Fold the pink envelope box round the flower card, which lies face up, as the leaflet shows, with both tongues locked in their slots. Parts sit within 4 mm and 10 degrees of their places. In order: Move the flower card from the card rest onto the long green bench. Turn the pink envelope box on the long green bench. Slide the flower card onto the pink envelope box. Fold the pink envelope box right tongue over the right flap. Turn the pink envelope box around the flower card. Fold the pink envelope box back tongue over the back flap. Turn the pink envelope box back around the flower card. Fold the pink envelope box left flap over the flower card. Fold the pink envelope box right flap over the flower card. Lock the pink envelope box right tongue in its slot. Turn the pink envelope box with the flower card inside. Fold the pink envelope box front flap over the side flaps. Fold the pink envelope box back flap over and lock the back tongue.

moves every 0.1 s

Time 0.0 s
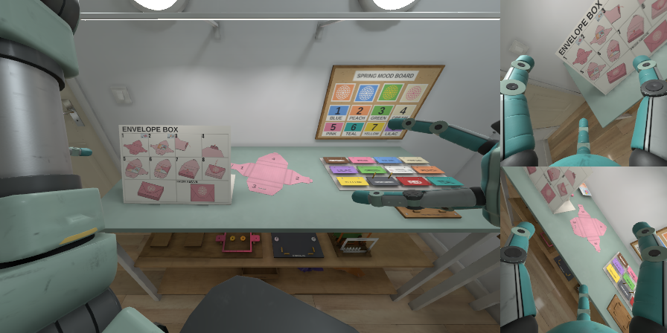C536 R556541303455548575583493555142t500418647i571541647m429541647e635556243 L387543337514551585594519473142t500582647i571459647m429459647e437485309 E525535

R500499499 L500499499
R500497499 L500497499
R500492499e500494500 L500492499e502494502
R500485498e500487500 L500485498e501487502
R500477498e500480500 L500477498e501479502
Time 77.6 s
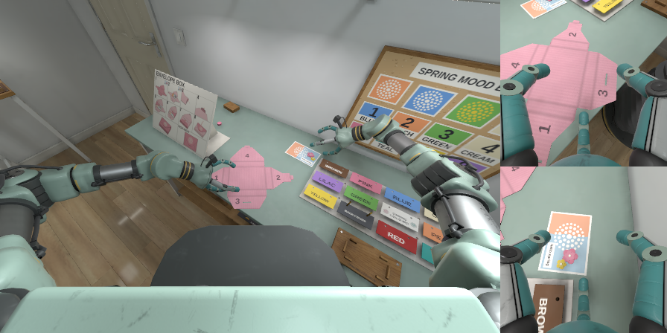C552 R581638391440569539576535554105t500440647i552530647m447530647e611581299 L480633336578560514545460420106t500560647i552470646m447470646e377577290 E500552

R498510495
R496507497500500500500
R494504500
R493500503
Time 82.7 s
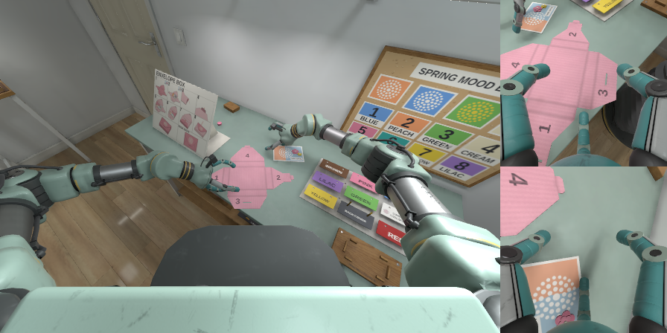C552 R529644403452575545559489580104t500440647i552530647m449531647e588582314 L480633336578560514545460420106t500560647i552470646m447470646e378577290 E500552

R495500477499494499500m496498500e509504494
R496500483499496500500
hold
hold
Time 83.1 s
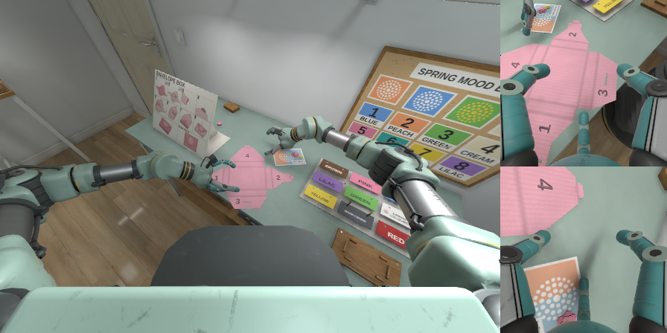C552 R528644396451577541553489584104t500440647i552530647m449530647e591583312 L480633336578560514545460420106t500560647i552470646m447470646e378577290 E500552

Rm496499500
hold
R500498499m495498500 L503499501
R500493499 L515499513
R502487498 L528499526
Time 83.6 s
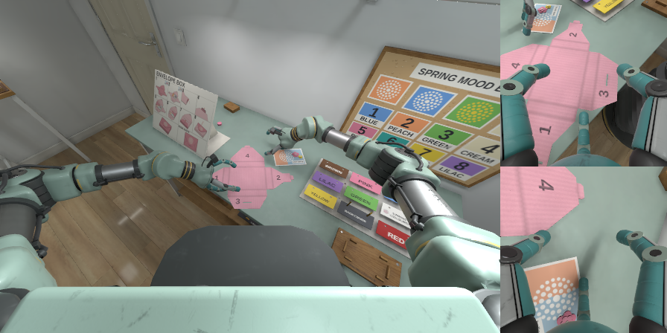C552 R528644396451577541553489584105t500440647i552530647m447529647e591582312 L482633338579560514545460420106t500560647i552470646m447470646e379578292 E500552

R511484497498501504500m498500500 L537499535500501499500
R522486496495502508500m502501500 L539499536
R530489495493504511500m503502500 L539499536
R532491493492504512500 L539498536
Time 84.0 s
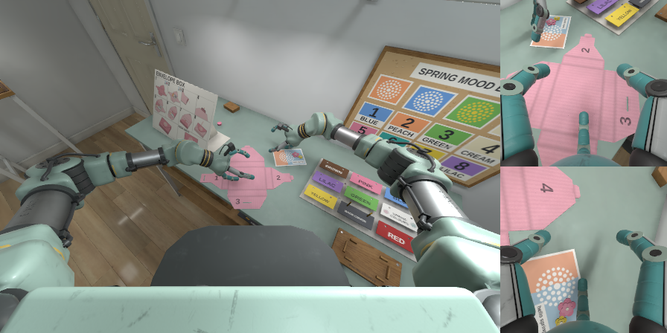C552 R534639395445575538555498583105t500440647i552530647m446530647e596581309 L496634351579560513544460420106t500560647i552470646m447470646e393581303 E500552

R534492493492504512500 L538498536501500499500
R533493493492504512500 L538498537
R533494493492504512500 L538500537500501499500
R533494493492504512500 L538499537
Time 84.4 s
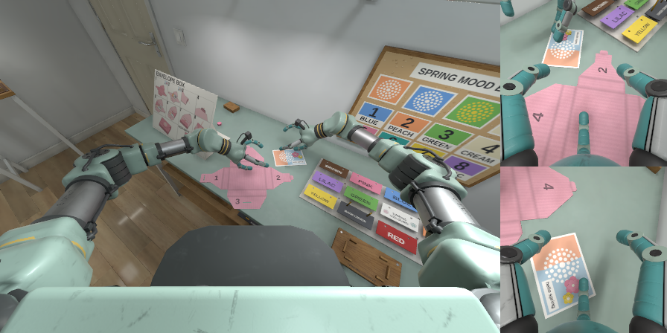C552 R546637392436569534559516579105t500440647i552530647m447531647e602582305 L510634365580559512542459419106t500560647i552470646m447470646e411584312 E500552

R533493493492504512500 L537499536
R532493492492504512500 L537498535501500499500
R530493492493504512500 L535499534
R528494493493503511500 L533499532501500499500
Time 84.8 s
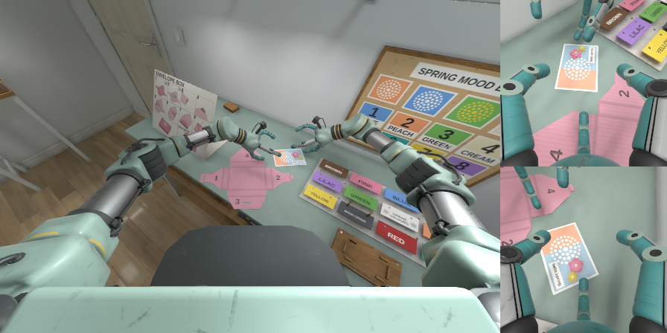C552 R558635390427562530559533574105t500440647i552530647m447531647e605583302 L524634379581558511541459419106t500560647i552470646m447470646e432585318 E500552

R521495495495503508500 L524499523
hold
R501497497 L501498502
hold
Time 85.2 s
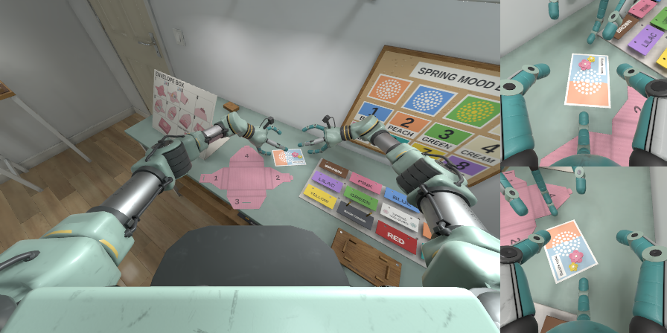C552 R563634389424558530558541571105t500440647i552530647m447531647e605583302 L530634385581557511541459419106t500560647i552470646m447470646e445584319 E500552

hold
hold
hold
hold
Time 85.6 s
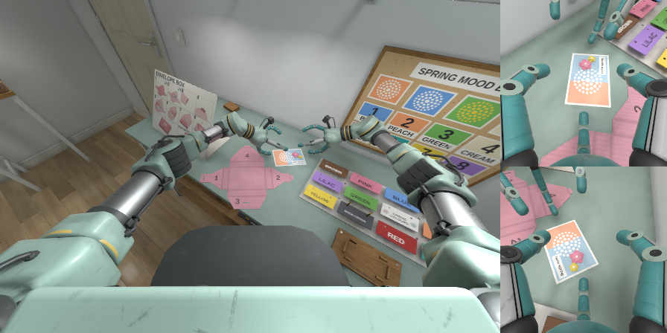C552 R563634389424558530558540571105t500440647i552530647m447531647e605583302 L530634385581557512541459419106t500560647i552470646m447470646e446584320 E500552

R499499499 L498498497
hold
hold
hold
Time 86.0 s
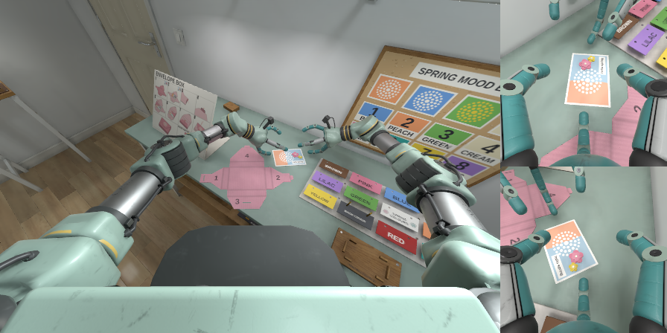C552 R563634389424558530558540571105t500440647i552530647m447531647e605583302 L530634385581557512541459419106t500560647i552470646m447470646e445584320 E500552

R498499498 L499499497
R496506498499499500500 L501507496
R493514498 L504514494
R491514498 L506515495
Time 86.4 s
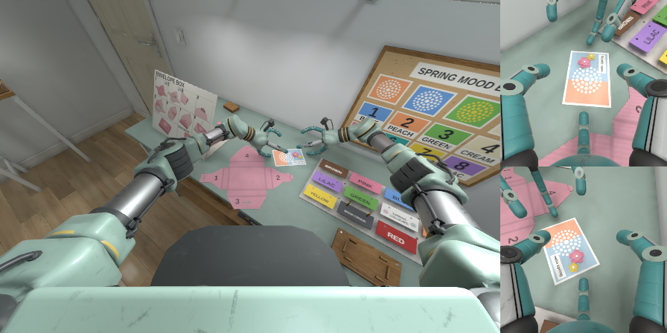C552 R562638389424558528557541571105t500440647i552530647m447531647e602584304 L531638385581557512541459419106t500560647i552470646m447470646e447585319 E500552

R492510497 L506509496
R493503497 L505503497
R492500497 L505500497
R493498497 L504499497
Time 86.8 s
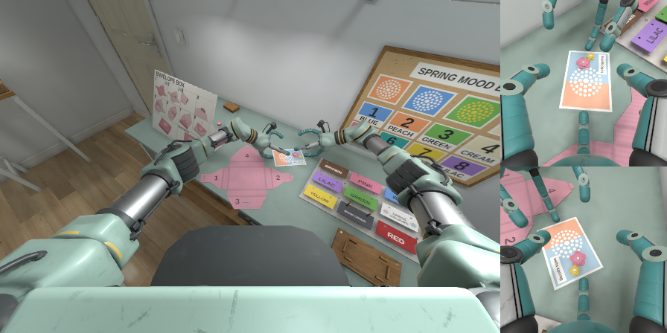C552 R560640389424558528558541571104t500440647i552530647m448530647e601586304 L534640385581558512541459418104t500560647i552470646m449471646e451586318 E500552

R494499497 L503499498m499499501
R495498498 L503498498m498499501
R495498498 L503498497m498498501
R495498498m500499500 L503498497
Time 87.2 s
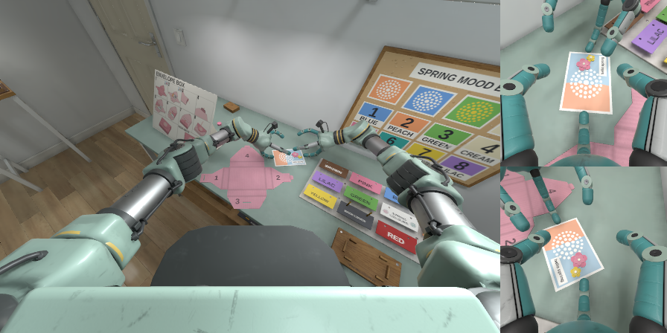C552 R559640389424559529558541571105t500440647i552530647m447532646e601586304 L534639385580558512541459419105t500560647i552470646m447470647e453586319 E500552

R495498498500500500500 L503498497
R496497498m501497501 L502497497
R496496498 L502497497
R497494498m501495501 L501496497m501499500
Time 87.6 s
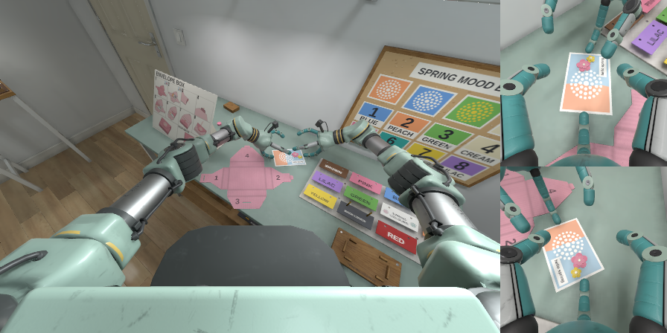C552 R559639389425559528558540571107t500440647i552530647m446533647e602586304 L535639385580559512542459419107t500560647i552470646m445469647e453585319 E500552

R497493498 L501494496m502499500
R497492498m503494500 L500493496
R497492498m504494500 L500492497m504501501
Rm505495500 L500493497m505503501
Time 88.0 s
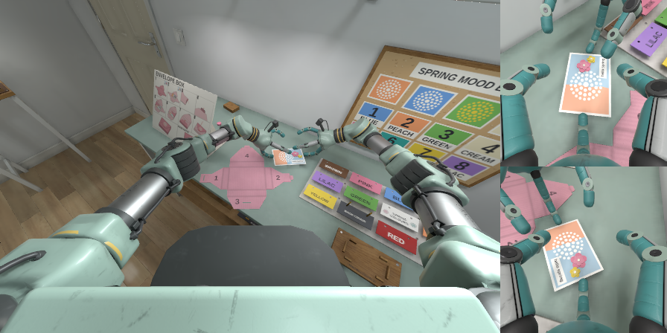C552 R558637389424559528558540571106t500440647i552530647m446531646e603585303 L535637385580558512541459419109t500560647i552470646m444466646e452585319 E500552

Lm506504501
Rm505496501 Lm507505501
Lm508505501
Lm508506501
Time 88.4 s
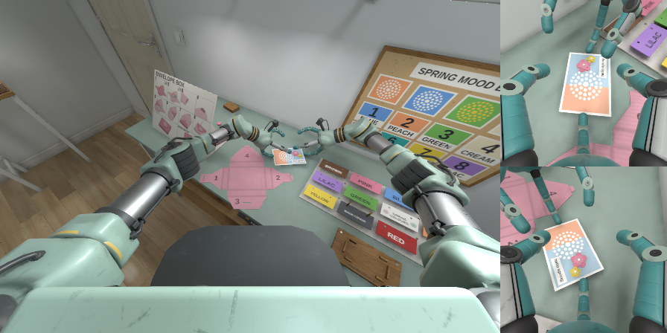C552 R559637389425559528558540571105t500440647i552530647m447531646e603585303 L535637385580558512541459419108t500560647i552470646m445467646e451585319 E500552

Rm505495501 Lm509506501
Lm509506501
R495496498 L500496496m509506501
R494496497m505494501 L499494495
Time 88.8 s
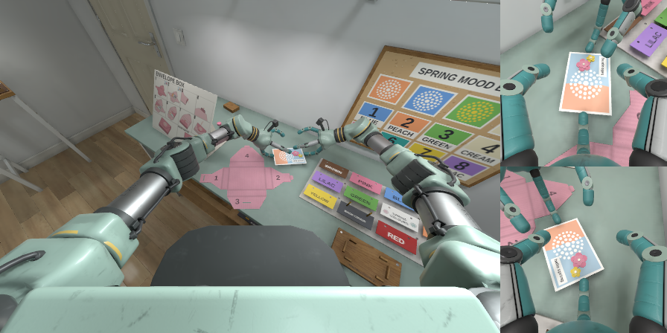C552 R559637389425559529558540571106t500440647i552530647m447532646e603585303 L534637385580558512541459419106t500560647i552470646m446469647e451585319 E500552

R492495495 L497494494m509506500
R490496493m506493501 L495494493
R486497492 L492495492
R483497490m506492501 L489496490
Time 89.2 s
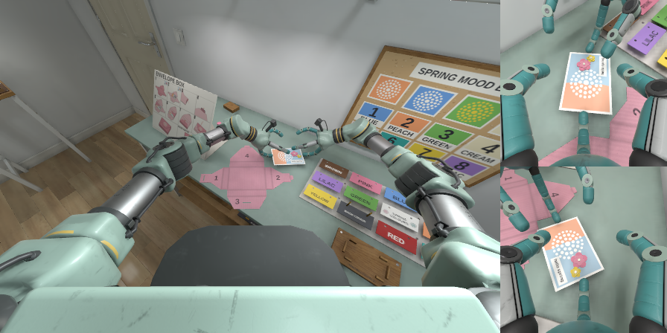C552 R556637387425559529558540571106t500440647i552530647m446532647e605585301 L532636383580559512542460419105t500560647i552470646m448470646e446585319 E500552

R480497488m506492500 L486497487m507505501
R477497486m507491500 L483497485
R473498484 L479497484
R470497482 L476497483
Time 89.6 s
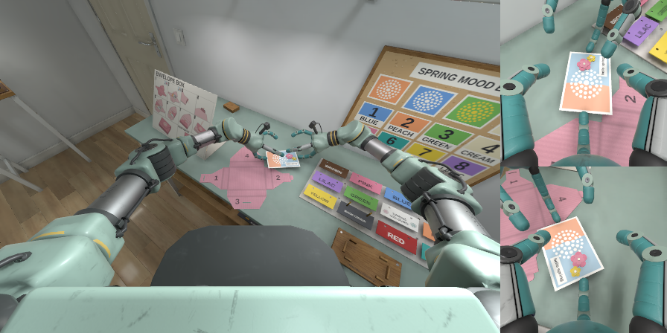C552 R549637383425560529559540571105t500440647i552530647m448531646e608586298 L525636379580559512542460419105t500560647i552470646m447470646e435586318 E500552

R468497481 L475498481500501498500
R468498480 L475498481
R469498480 L475497481
R469498481m506492501 L475497482
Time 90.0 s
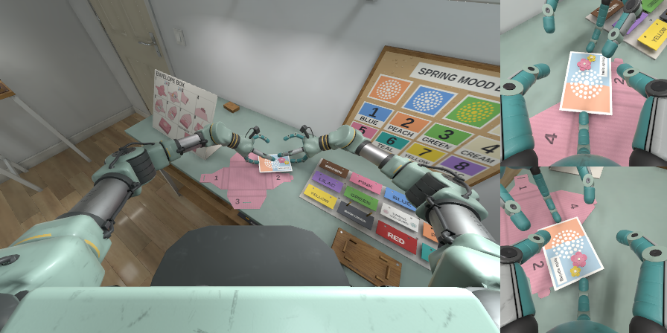C552 R539636376425560529559540571104t500440647i552530647m448530646e611588295 L515636373580558512541460418106t500560647i552470646m447470646e422586315 E500552

R468498481 L475498482m509505501e472500491
R468499481 L475498482
R468499481 L475497482
R469498481m506492501 L475497482
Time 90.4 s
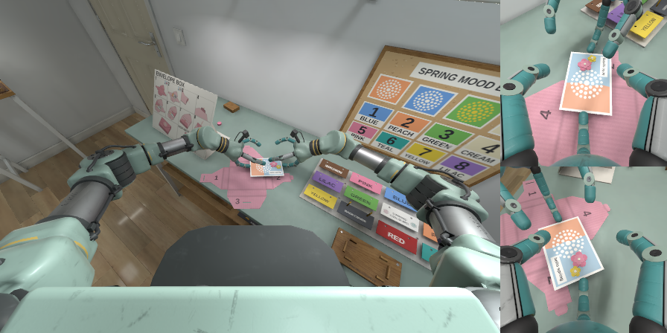C552 R529636370425560529559540571105t500440647i552530647m447530646e611589294 L505636367580558512541459418105t500560647i552470646m447469646e410585312 E500552

R468497481 L475498482
R469498480 L475498482m509506502
R468498480 L475498482
R469498481 L476498482
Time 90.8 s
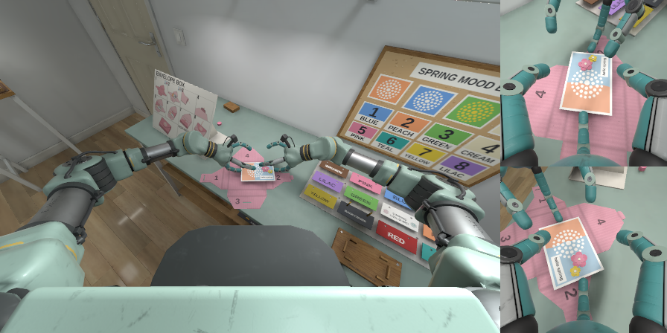C552 R519636364425560529559540571105t500440647i552530647m447530647e610589295 L494636361580558512541459418105t500560647i552470646m447469647e400584306 E500552

R471498483 L478498484m509506501
R474498484 L481498485
R478498486m507492501 L484498487m509506500
R481498488 L488498489
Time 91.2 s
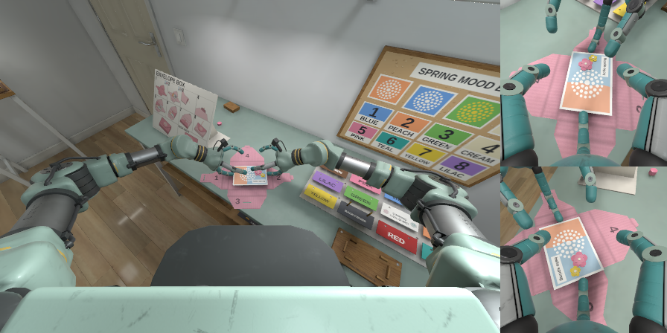C552 R512636359425560529559540571105t500440647i552530647m447530647e609590296 L487636356580558511541459418105t500560647i552470646m448470647e392584301 E500552

R486498491 L493497493m509506500
R490498494 L497497495
Rm508493501 Lm508506500
hold
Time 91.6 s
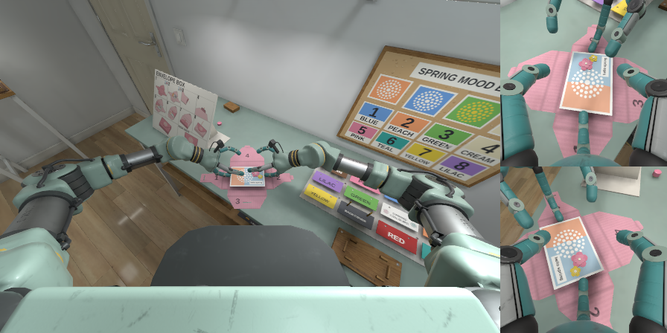C552 R509636358425560529558540571105t500440647i552530647m447530647e608591296 L484636355580558511541459418105t500560647i552470646m448470647e389584299 E500552

R496498498
L503498498
Rm508492501 Lm507505500
R496499498
R496501498 L502501499
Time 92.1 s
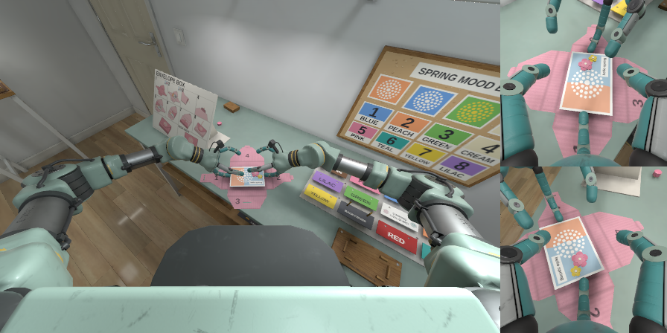C552 R509636358425560529558540571105t500440647i552530647m448531647e608591297 L484636355580558511541459418105t500560647i552470646m448470646e389584299 E500552

R496503499 L501504500
R497504499m507492500 L501505500m508505501
R497504499m507492500 L502504499
R498502498m506492500 L502502498m507505501
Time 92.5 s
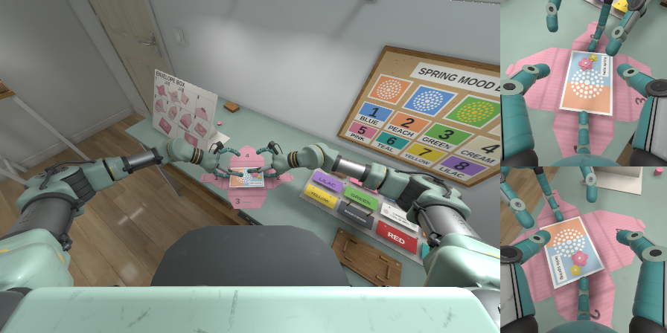C552 R509638358425559528558540571103t500440647i552530647m450529647e607592296 L484638355581558511541459418105t500560647i552470646m448470646e390585298 E500552

R499501498 L501500498
hold
Rm504494501 Lm507505501
hold
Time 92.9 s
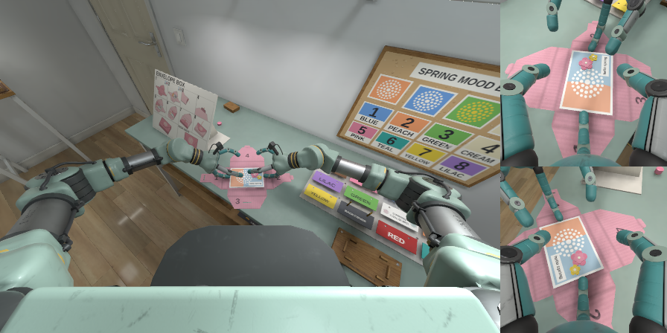C552 R509639358425559529558540571103t500440647i552530647m449528647e607592296 L483639355581558511541459418104t500560647i552470646m449471647e390585298 E500552

Rm503495501
Rm504496500 Lm506504501
Rm504496500
R500498498 L501499499
R502499498m503496500 L499499499m505503501
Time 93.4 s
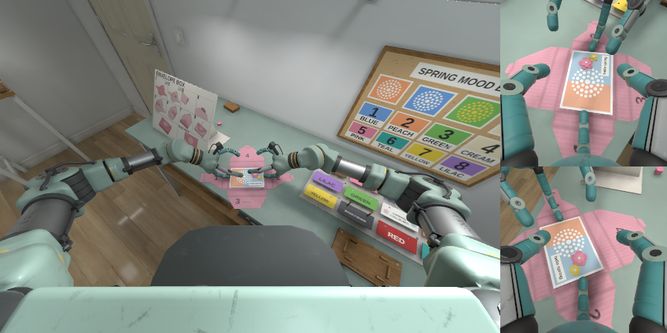C552 R509639358424559528558540571103t500440647i552530647m449528647e607592296 L483639355581558511541459418104t500560647i552470646m450471647e390585298 E500552

R503499498m503497500 L498498499
R504499499 L496498499m503502500
R505497499m501499500 L495497498
R506494499m499502500 L493495498m498499499
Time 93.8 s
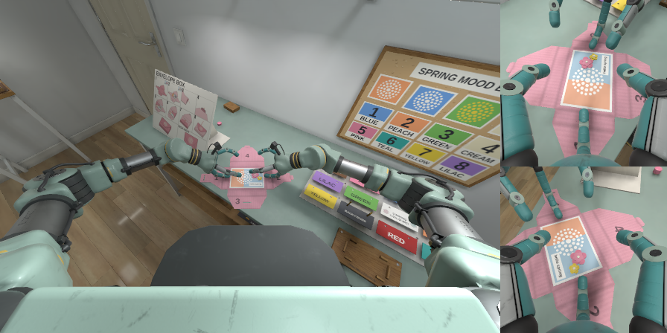C552 R511638358424559528558541571101t500440647i552530647m451526647e608592295 L482638355581557511540459418101t500560647i552470646m453473647e389586297 E500552

R507488499m497504500 L492488499m495497499
R510484499 L495484500500499500500
R518486499500498499500 L512486502495496499500
R527492498499495497500 L532492505490492499500
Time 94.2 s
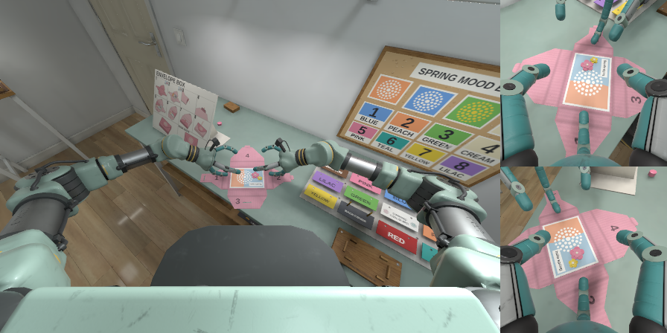C552 R515635358424559528558541571104t500440647i552530647m449530647e611589294 L481634356581557512542457420104t500560647i552470646m449471647e388583297 E500552

R533497498499494496500 L546497507487490499500m499499500
R536499498499494496500 L549499508487489499500
R535499498499494496500 L548499507487489498500
R534498498499494495500 L548498506486489498500e537497524
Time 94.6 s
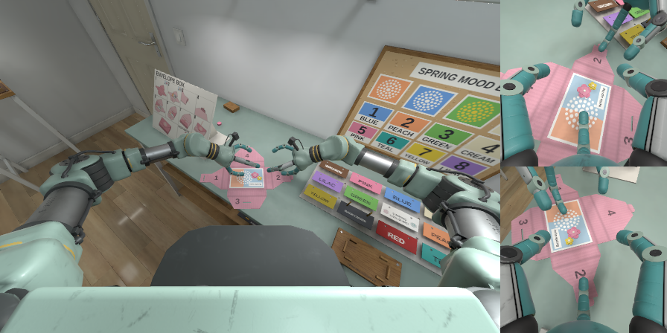C552 R529634357426564521554538575104t500440647i552530647m448530647e616585291 L500634359581558513551442437105t500560647i552470646m448470647e398583306 E500552

R533498498499494495500 L547498506486489498500
R533498497499494495500 L547497507487489498500
R534499498498494495500 L547498507487488499500
R532498498498494496500 L545498507487489499500
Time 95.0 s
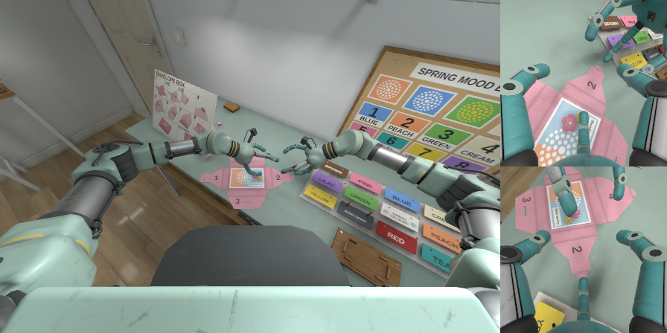C552 R542634356428568514550536579104t500440647i552530647m448530647e620581289 L518634362580559514558431456105t500560647i552470646m448470647e413582314 E500552

R521498498 L530498504491492499500
R509498498 L513499501
hold
hold
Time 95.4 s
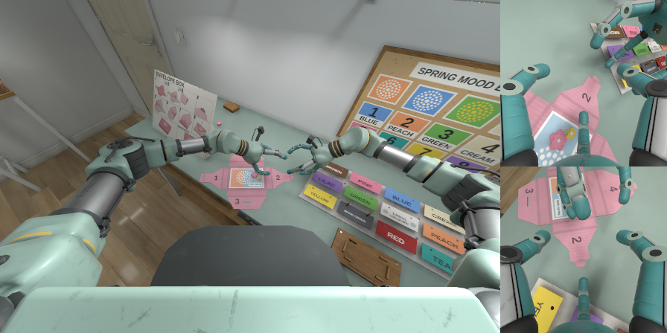C552 R545634356429569512549537579104t500440647i552530647m448530647e621579288 L524634363580559514559428463105t500560647i552470646m448470647e419581317 E500552

hold
R499499499
hold
hold
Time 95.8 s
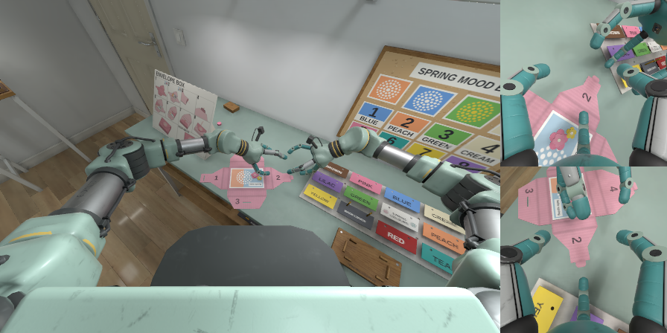C552 R545634356429569512549537579104t500440647i552530647m448530647e621579288 L524634363580559514559428463105t500560647i552470646m448470647e420581317 E500552

R499499500 L499498499
hold
hold
L499499499
hold
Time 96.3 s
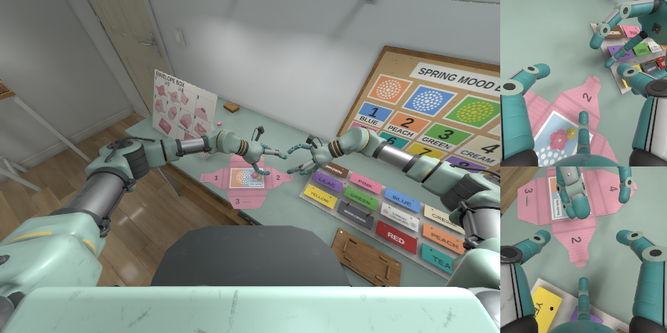C552 R546634356429569512549537579104t500440647i552530647m448530647e621579289 L524634364580559514559428463105t500560647i552470646m448470647e420581317 E500552

hold
R495504499501500499500 L510504498
R490509498 L520509498
R488513498 L527513498
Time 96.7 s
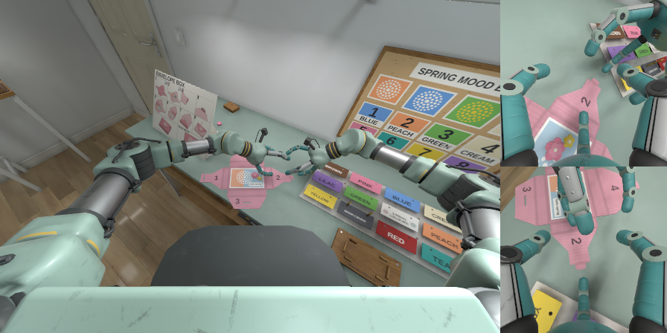C552 R544637356429570512549536580104t500440647i552530647m448530647e620580289 L529637364580559514559428463105t500560647i552470646m448470647e423583317 E500552

R489513499 L524513499
R492510499 L517512498
R493507499 L509510498
R494503499 L503508498
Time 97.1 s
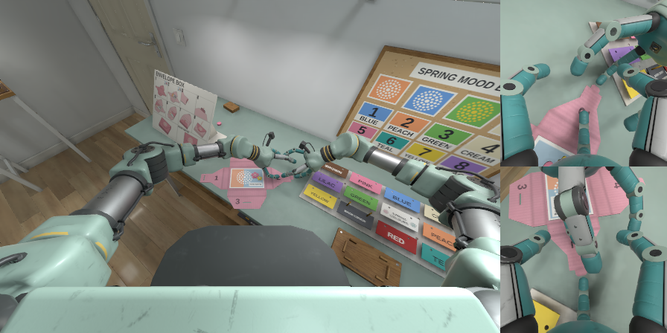C552 R541641356429570512549536580104t500440647i552530647m448530647e618583290 L535641364580559514559428463104t500560647i552470646m449472646e430586317 E500552

R494501499 L500506498
R494500499
R493500499m499500500 L500503499m496494500
R493500499 Lm495493500
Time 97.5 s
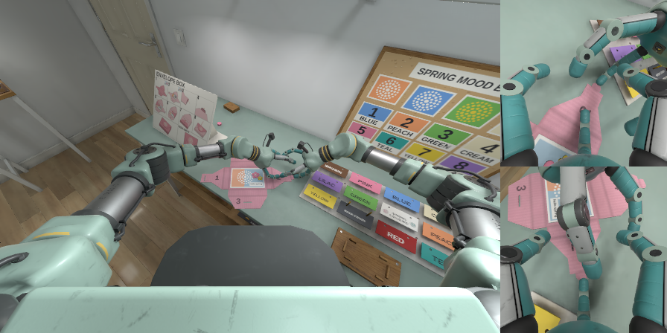C552 R540641357430570512549535580105t500440647i552530647m447531646e617583291 L534642364579559514560429464102t500560647i552470646m451475646e431587318 E500552

Lm494492500
R495499498 Lm494491500
R495498498 Lm493490500
Rm502498501 Lm493489500
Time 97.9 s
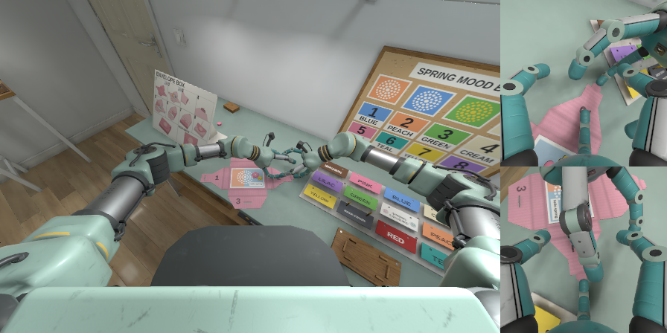C552 R539641357430571512549535580106t500440647i552530647m445532646e617583292 L535642364579559514560428464102t500560647i552470646m451475646e432587318 E500552

R496497499m503497501 Lm492488500
R496496499m504496501 Lm492487500
R496495499m505496501 Lm491486500
R496495498m506495501 Lm491485499
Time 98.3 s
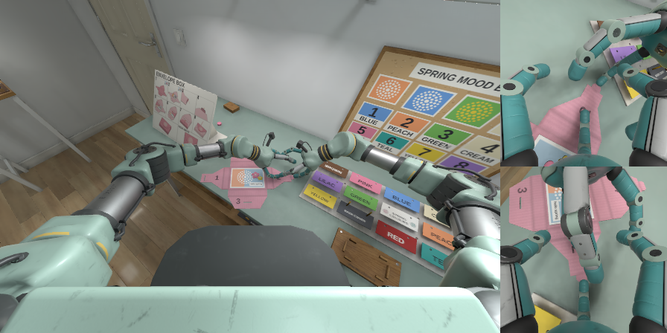C552 R539640357430571512549535580108t500440647i552530647m444533646e617583292 L535642364579559514560428464103t500560647i552470646m450474647e432587318 E500552

R496495498m507494501 Lm491485499
R496495499m508493501 Lm490484498
R495496499m509493501
R494497499m509492501 L499504498m489483498
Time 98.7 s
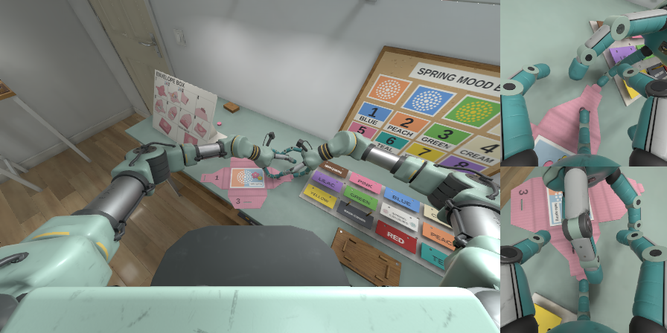C552 R538639357430571512549535580106t500440647i552530647m445532646e617582292 L535641364579559514560428464103t500560647i552470646m450473647e432587318 E500552

R493498498m509493501
R492499499m508494501 Lm488483497
R494498499 Lm488483497
R494499499m501499500 Lm488482497
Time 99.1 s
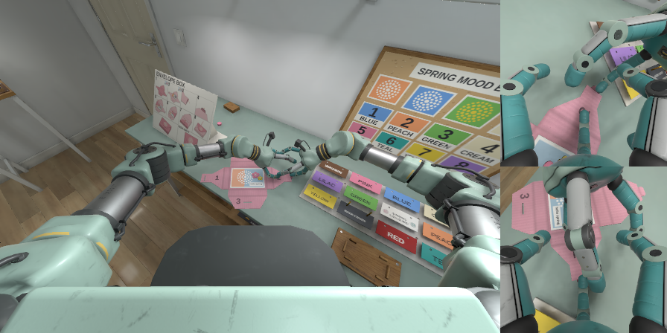C552 R536638357430570512549535580099t500440647i552530647m454526647e617583292 L535641364580559514559428464103t500560647i552470646m449472647e432587318 E500552

R494500499m496503500
R494502499m494504500 Lm487481496
R494503500
R495504500 Lm486481496
